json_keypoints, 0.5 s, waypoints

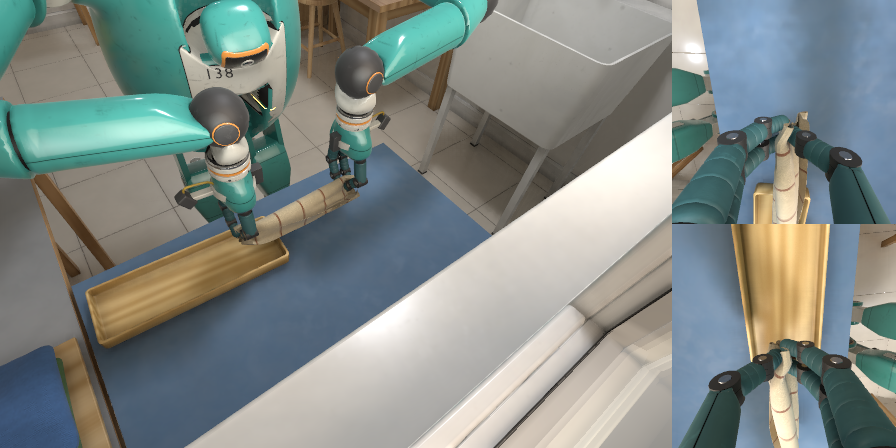R 366 -131 83, -3 0 -100, -100 2 3, 0, tips 0 -8 146, 12 4 147, -12 4 148. L 363 91 79, -3 0 -100, 100 -1 -3, 0, tips 0 9 145, 12 -3 147, -12 -4 145. Base. Camera 775 -249 615, -49 38 -78, 57 82 5
{"right": {"points": [369.6, -130.4, 203.2, 375.8, -130.9, 83.0, 355.8, -130.5, 83.6], "thumb": [0.0, -8.5, 146.4], "index": [11.5, 3.9, 147.3], "middle": [-11.5, 3.9, 147.9]}, "left": {"points": [366.4, 90.4, 198.8, 372.6, 90.9, 78.6, 352.6, 91.0, 79.2], "thumb": [0.0, 8.6, 145.0], "index": [11.5, -3.1, 147.1], "middle": [-11.5, -4.3, 145.4]}, "base": [0.0, 0.0, 0.000]}

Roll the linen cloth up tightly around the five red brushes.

{"right": {"points": [311.3, -231.4, 202.3, 312.5, -232.0, 81.9, 292.6, -231.3, 83.4], "thumb": [0.0, 7.1, 138.8], "index": [11.5, -7.9, 141.7], "middle": [-11.5, -8.9, 141.9]}, "left": {"points": [311.4, -11.1, 198.6, 312.7, -10.9, 78.2, 292.7, -10.6, 79.7], "thumb": [0.0, -2.6, 139.9], "index": [11.5, 8.7, 141.9], "middle": [-11.5, 2.0, 142.4]}}
